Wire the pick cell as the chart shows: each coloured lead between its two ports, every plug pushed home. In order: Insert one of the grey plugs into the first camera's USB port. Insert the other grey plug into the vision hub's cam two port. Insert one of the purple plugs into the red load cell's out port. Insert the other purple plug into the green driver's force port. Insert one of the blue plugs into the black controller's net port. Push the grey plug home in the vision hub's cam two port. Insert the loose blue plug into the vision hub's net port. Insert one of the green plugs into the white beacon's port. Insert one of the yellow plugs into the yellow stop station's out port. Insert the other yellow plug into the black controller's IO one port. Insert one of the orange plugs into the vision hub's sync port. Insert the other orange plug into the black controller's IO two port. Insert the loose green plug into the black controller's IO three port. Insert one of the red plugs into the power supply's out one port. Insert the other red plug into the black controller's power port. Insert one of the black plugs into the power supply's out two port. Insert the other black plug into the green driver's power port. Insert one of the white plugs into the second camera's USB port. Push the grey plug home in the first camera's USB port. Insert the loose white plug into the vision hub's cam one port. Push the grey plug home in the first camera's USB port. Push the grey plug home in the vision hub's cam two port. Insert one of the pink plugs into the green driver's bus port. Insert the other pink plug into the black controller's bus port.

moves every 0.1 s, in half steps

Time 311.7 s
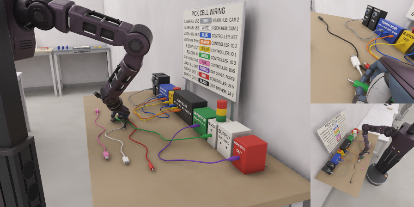C518 R452609521472593524564499577002t515526590i516545592m505537553r492535548l482534544e482517467

R500490496t500510496i502488494
R508466490t501511495i503488493r500501499l500501499
R525442487499506503500
R540428486497516503500t501508496i502490494
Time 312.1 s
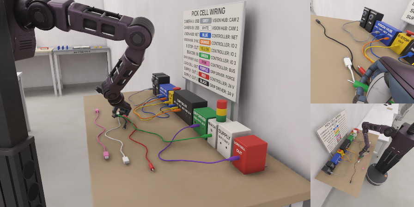C518 R455602519472593524565501576002t515526590i516545592m505538552r492536547l482535543e484511465

R551434497494530507500t500505498i501493496r499501499
R557450509493544510500t501506498i502492496
R552470518494546511500i501493496
R541480519493540510500i501492495
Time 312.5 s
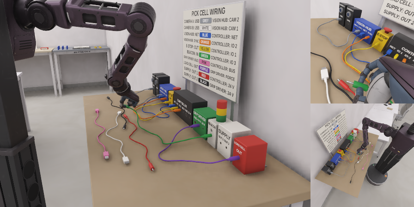C518 R465593520473592527583508556003t514526591i516545593m505538552r491536547l482535543e485501462

R525490513496524506500t501506497i499493496
R510494507499512503500
hold
hold
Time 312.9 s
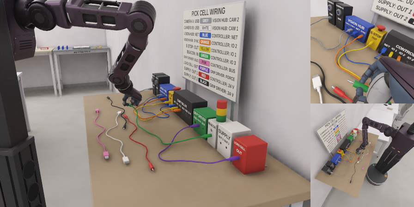C518 R468592521473592529587510549003t515526591i516545593m505538552r491536547l482535543e485500462

R498500501
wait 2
B502502497
B508506488
B516513475
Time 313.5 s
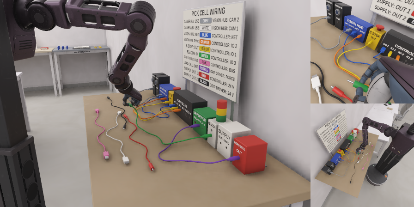C518 R468592521474592529588510547003t515526591i516545593m505538552r491536547l482535543e485500462

B524519462
B531525451
B538530440
B543533433
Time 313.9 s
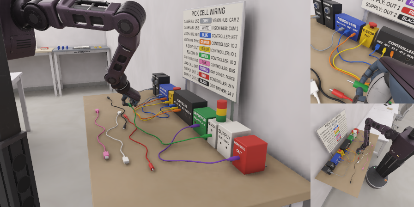C518 R468592521478592533594510534003t515526591i516545593m505538552r491536547l482535543e477500459

B548536426
B551538421
B553539419
B552538420
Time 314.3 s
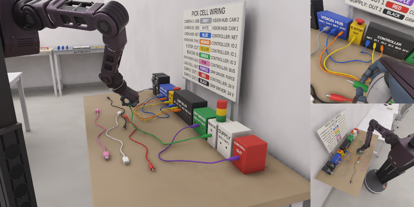C518 R468592520486592537599510512003t515526591i516545593m505538552r491536547l482535543e463500458

B552538420
B549536425
B544533433
B538530440
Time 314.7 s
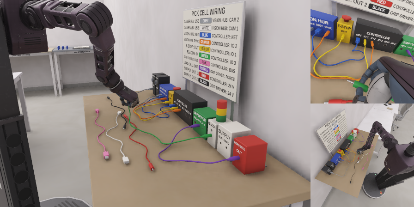C518 R468592520494592539599510491003t515526591i516545593m505538552r491536547l482535543e450500460

B531525450
B524519462
B517513474
B508507486
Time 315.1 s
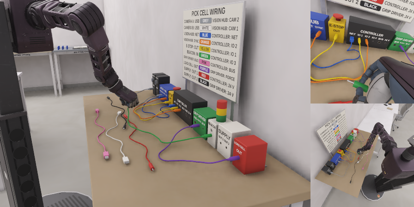C518 R468592519498592539598510481003t515526591i516545593m505538552r491536547l482535543e443500462

hold
hold
hold
hold
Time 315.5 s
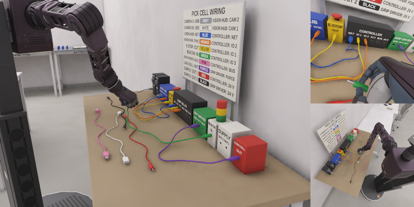C518 R468592518498592539598510481003t515526591i516545593m505538552r491536547l482535543e442500462

hold
hold
hold
hold
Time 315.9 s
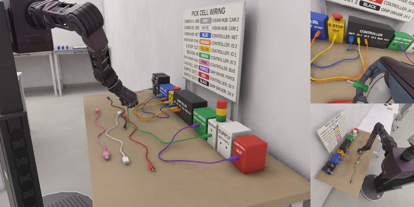C518 R468592519498592539598510481003t515526591i516545593m505538552r491536547l482535543e442500462

R516494497502514504500
R537490494502530510500
R557488490505546515500
R564490487507556516500
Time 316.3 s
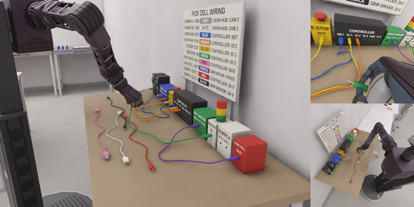C518 R475591517500591542590518461003t515526591i516545593m505538552r491536547l482535543e443499462

R570494486511564515500t501507497
R569498487510564513500t501508496i502492495
R569506487512566512500t501509495i502491494
R568512485514566511500t501510495i501489493
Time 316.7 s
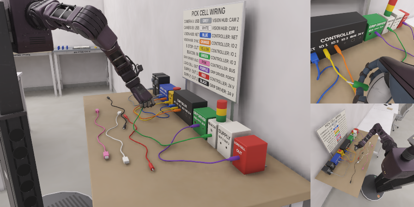C518 R489591514511588546564529429002t514526591i517545592m505538552r491536547l482535543e445502465

R568518485515566509500t502511495i500489493
R566518486514562507500t502512494i502488492
R552518490513552505500
R540514491510540502500
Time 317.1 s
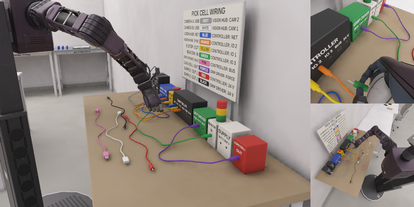C518 R501594512525584548532539414002t514526590i516544592m505538552r491536547l482535543e447508469

R521508497505522502500
R508502499t502511495i502489494
Rt502507497i501492496
R498498501499500498500t501506498i501494497
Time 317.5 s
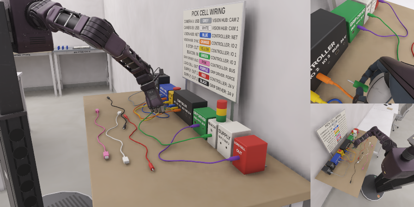C518 R503595511527584547526541413002t515526591i516545593m505538552r491536547l482535543e448510471

hold
Rt501506497i501493496
hold
hold
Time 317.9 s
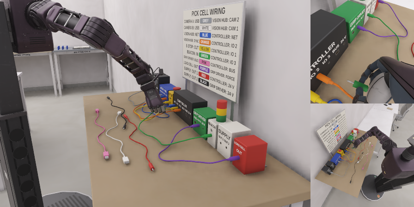C518 R503595511528584547526541413003t515526591i517545593m505538552r491536547l482535543e448510471

hold
hold
hold
R511504500500502500500
R523512498500504500500
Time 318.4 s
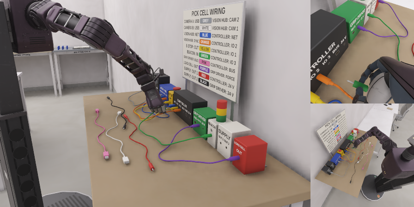C518 R504596511528584547526541412003t515526591i517545593m505538552r491536547l482535543e448511471

R541518499501508502500
R548522498499510503500
R546518499
R534514498498506501500t501507497i500492495
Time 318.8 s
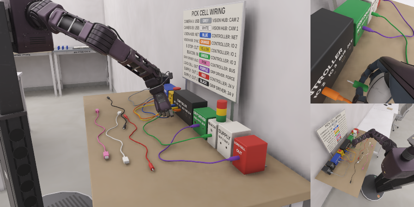C518 R513599511529584546521541411003t515526591i516545593m505538552r491536547l482535543e450516476

R519506498t501509496i501491494
Rt501506497i501493496
hold
hold
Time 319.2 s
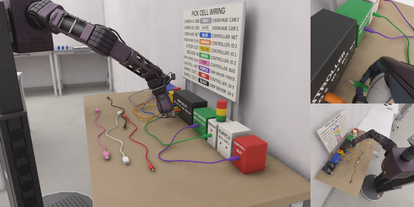C518 R515600510530584545520541411003t515526591i516545593m505538552r491536547l482535543e451518478

R504498505
R514500507499498498500
R519498509499496498500
R519498507
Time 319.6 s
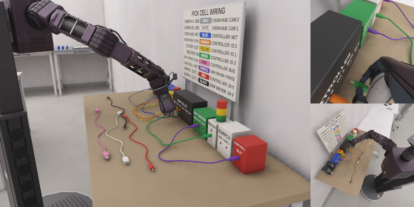C518 R518600511530584545522540411003t515526591i516545593m505538552r491536547l482535543e452519480

R513498505500498500500
R509500505
R506498504
R506498504
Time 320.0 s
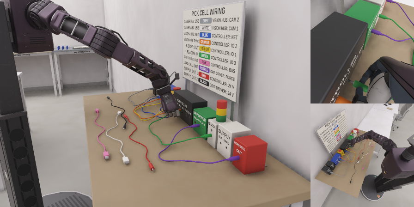C518 R520600512529584546522541411003t515526591i516545593m505538552r491536547l482535543e452520482

R505498502
R503500503
hold
R501498502
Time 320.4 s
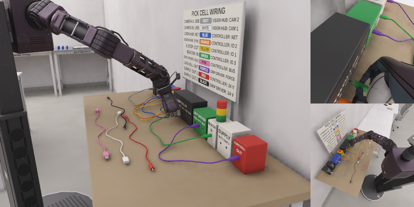C518 R521600512529584545522540411003t515526591i516545593m505538552r491536547l482535543e453520483

hold
hold
Rt501507497i502492495
R500498504t501510496i502489493
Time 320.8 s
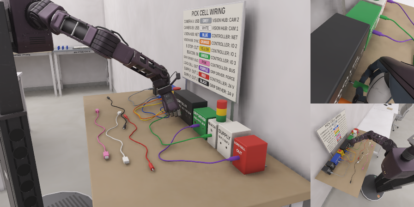C518 R521600512529584545522540411003t515526591i517545593m505538552r491536547l482535543e453520483

R502498505t501512494i502487491
R504498509500502500500t502513494i501486490
R504496509t502515493i502485489
R507496510500504500500
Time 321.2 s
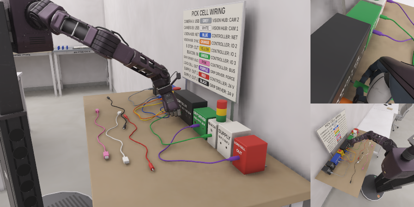C518 R521600513530584545521540411002t515526590i516544592m505538552r491536547l482535543e453521483

R509496509i503486490
hold
hold
R503496507501500497500
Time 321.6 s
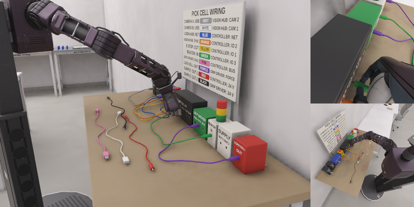C518 R522600513530584545519540411002t514527590i516545592m505538552r491536547l482535543e453521484

hold
hold
R501498506500498500500t503516492i504483488
R499498507500496500500t502515492i503485489
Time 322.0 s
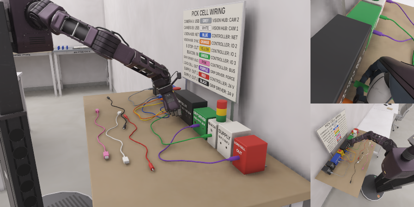C518 R522600513530584545520540411002t515527590i516545592m505538552r491536547l482535543e453521484

Rt501505498i501494497
Rt500499500i500501500
Rt500496500i500503500
Rt500494501i500504500
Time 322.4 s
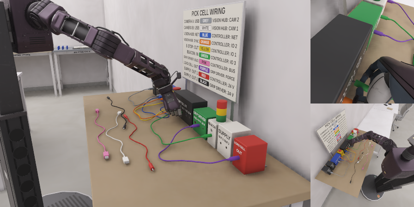C518 R522600513530584545521540411006t515525590i515549593m505538552r491536547l482535543e453521484

Rt499495500i499507499m500499504r500499503l500499503
Rt500501500i499507498m500500505
Rt500504500m500501506r500498506l501498505
R496498500i500501500m500500505r500500504l500500503
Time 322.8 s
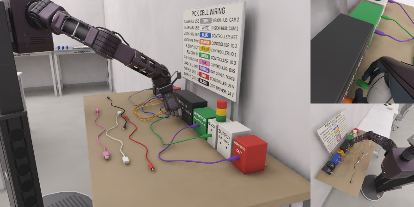C518 R522600514530584545521541411010t514524591i514556591m505538558r491534551l482533547e453521484

R490498498500498500500i500498500m500500504r500500503l500500503
R482498495m500499503r500500502e499486487
R480500494501496497500
R478500495l501500501
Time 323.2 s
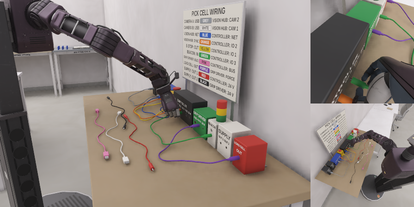C518 R519600513530583546523541412007t514525591i515554591m505536562r491534554l481533549e453519482

R478500495501496497500m500500501r500500501
R479498496
R486500498l500499501
Rr500499501
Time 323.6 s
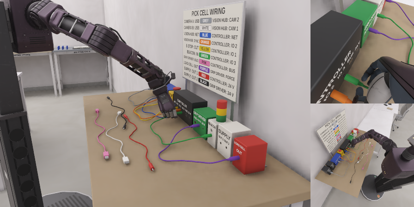C518 R516600512530583547524541412007t514526591i515554591m505536562r491534555l482533550e451517479

hold
Rt500504499i500495500
hold
hold
Rt500502500i500497500
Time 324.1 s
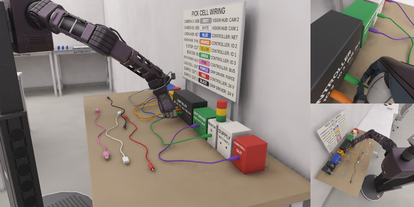C518 R516600512530583547525541412001t514529590i515549592m505536562r491534556l482532550e451518479

Rt500502500
Rt500500501i500499500
Rt501503498i501495497m500500499r500500499l501500499
Rt501508495i502490494m500500497r500500497l501500498
Rt501509495i502490495
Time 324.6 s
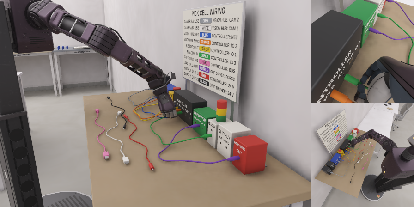C518 R516600512530583547524541412000t515531589i516546590m506536560r491534554l482532549e451518479

R501498502t501507497i502493497m500500497l501500498
R504498505i501493497m500500497r500500498l501500498
R510498507t500506498r500500498
R512498508t500504498i499494497m500500497r500500498l500500498
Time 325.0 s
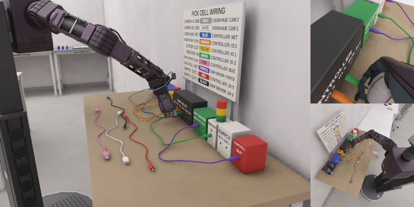C518 R517600512530583547524541412000t514532590i516546591m506537557r492533552l483532547e452518480

R512498508t501503499i501496498r500500498l500500498
R515498509t501502500m500500498
R518498510t501501500i500497499m500501500r500501499l500501499
R520498511i500498500m500500501l500501500
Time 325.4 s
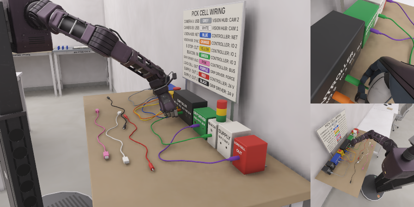C518 R518600512530583546524541412000t514531590i516546591m506537555r492534550l482533545e452519481

R521498512t501500500m500500502r500501501l500501501
R518500511m500500503r500500502l500500502
Rm500500503r500500503
Ri500499500m500500503l500500502
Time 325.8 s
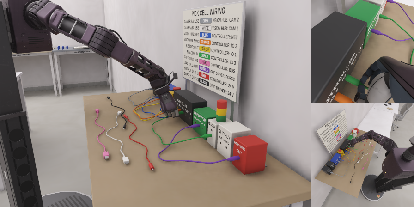C518 R518600512530583546524540412000t514531590i516546591m506537559r492534552l482533547e452519482

R517498512r500500502
hold
Rt501501500i501497500
R510498508t501503499i501495499m500500498r500501498l501500499
R502496504t501504498i501494498m500500497r500500498l501500498
R496496502t500502499i500497499m500500499r500500499l500500499
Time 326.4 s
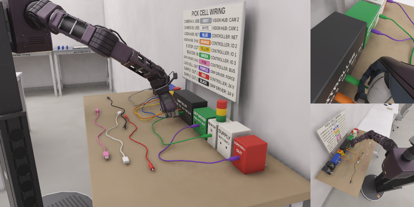C518 R518600512530583547524541412000t514532590i516546591m506537558r492534552l482534547e452519481

R496496502500498500500t500499500i500500499m500500502r500500501l499500501
Rt500497500i500503500m500500502r500500502
R497498503t500495500i500505499l500500501
Rt500495500i499507500m500500501l501500501
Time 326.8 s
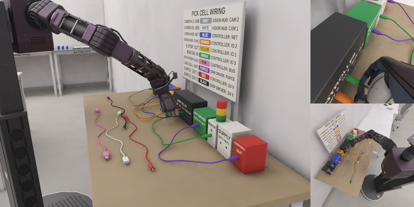C518 R518600513530583547525541412001t514529590i516549591m506537560r492534553l481534548e452518480

Rt500496500i499506500m500500502r500500501
Rt500497501i499503501r500500501l500500501
Rr500500501l500500501
R495490498m499500501r500500501
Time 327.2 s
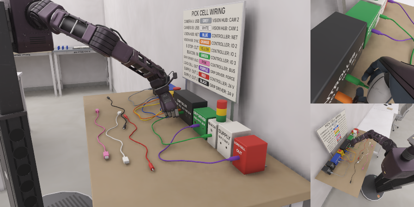C518 R518600513530583547525541412008t514525590i515555592m506537561r492534554l482533549e452518480

R489476496
R481456493
R474442490
R473440488
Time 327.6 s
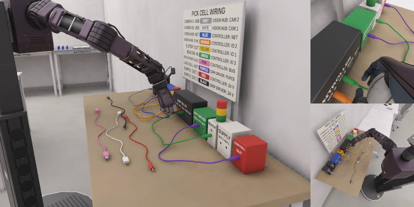C518 R515593511530583547525541412008t514524591i515554592m505536562r492534555l482533549e451513475

R476450491
R485466496
R494482501
hold
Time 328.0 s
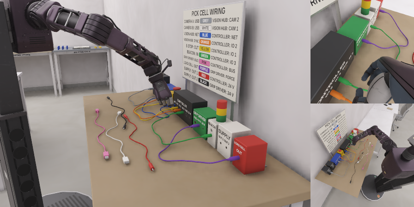C518 R512586510530583547525541412008t514524591i515554592m505536562r492534555l482533549e449508471

hold
hold
B500499500
B497493500
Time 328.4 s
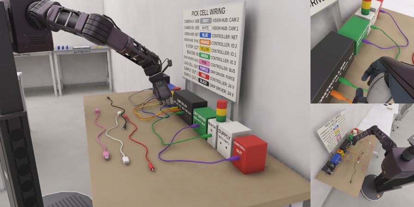C518 R513586510530583547525541412008t514524591i515554592m505536562r492534555l482533549e449508471

B493481500
B489468500
B486458500
B483453500
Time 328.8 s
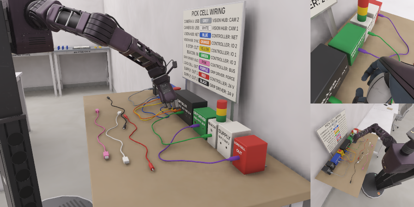C518 R518586496530583547525541412009t514524591i515554592m505536562r492534555l482533549e454508460

B483453500
B485458500
B489467500
B493479500
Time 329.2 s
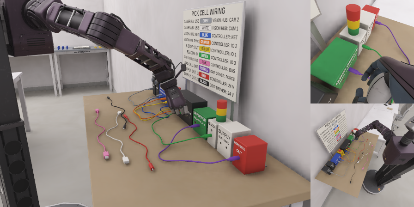C518 R524586480530583547525541412009t514524591i515554592m505536562r492534555l482533549e460508443

hold
hold
hold
R498500501
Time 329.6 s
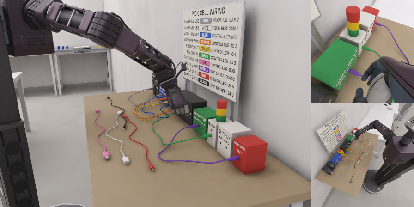C518 R524585481530583547525540412009t514524591i515554592m505536562r492534555l482533549e461508441

hold
hold
hold
hold
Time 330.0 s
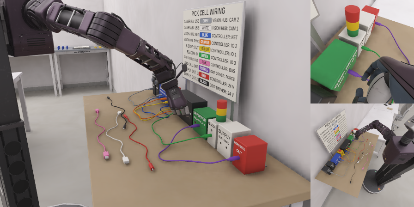C518 R524586480529583547525541412009t514524591i515554592m505536562r492534555l482533549e461508441

R491494491495488504500t500498500i500502500
R486490478490474511500
R478484462482458519500
R471480456479448521500
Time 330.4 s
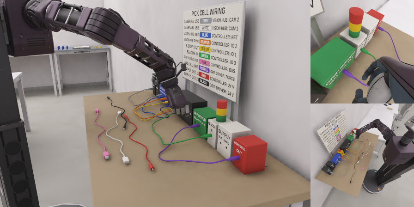C518 R521584475514589544538537415011t514523591i515556592m505537562r492534555l482533549e460505439

R470480452475444522500
R468482453472444521500
R469486455471444519500
R466488454469444518500
